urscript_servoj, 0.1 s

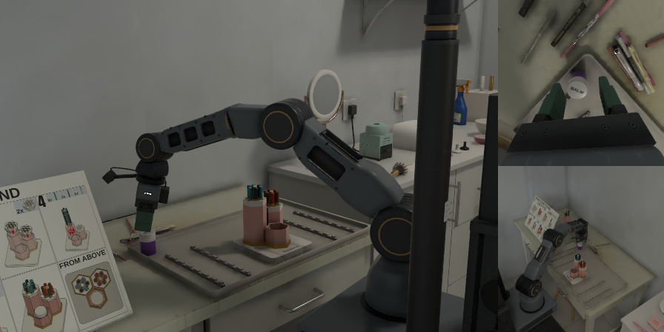R joints -17 45 63 7 61 -34, 639 195 85, 14 16 -98, 74 -67 0, 56. Torso joints 333. Base. Camera -386 956 537, 65 -72 -25, -75 -66 -2
servoj([-0.2903, 0.7874, 1.1077, 0.1278, 1.0714, -0.5969])
rq_move(104)
set_torso([0.333])
set_base([0.000, 0.000, 0.0000])

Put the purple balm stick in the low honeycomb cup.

servoj([-0.2906, 0.7826, 1.1106, 0.1252, 1.0713, -0.5826])
set_base([0.000, 0.000, 0.0001])
